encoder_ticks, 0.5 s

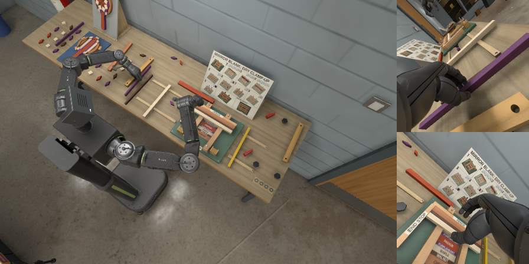R joints 85 69 -71 115 68 -78 46, 523 -290 230, 0 0 -100, 100 0 0, 40, tips 12 13 104, 20 65 105, 6 65 105, -9 33 55, -18 33 50. L joints 82 51 -102 72 140 -58 -86, 547 233 44, 0 -16 -99, -7 98 -16, 7, tips 13 -31 104, 20 -51 105, 5 -51 105, -8 -34 48, -18 -34 43. Torso joints 736. Base. Camera 6 -684 1355, 32 23 -92, 58 -82 0
3016,2832,1246,3354,2826,1162,2570,40,12,13,104,20,65,105,6,65,105,-9,33,55,-18,33,50,2978,2631,888,2873,3642,1383,1065,7,13,-31,104,20,-51,105,5,-51,105,-8,-34,48,-18,-34,43,736,0,0,2048

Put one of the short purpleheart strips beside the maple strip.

3018,2832,1247,3353,2828,1160,2569,39,12,13,104,20,65,105,6,65,105,-9,34,55,-18,33,50,3152,2547,740,2982,3478,1541,1520,0,14,-47,97,19,-42,102,4,-43,101,-9,-36,47,-18,-35,42,735,0,0,2048
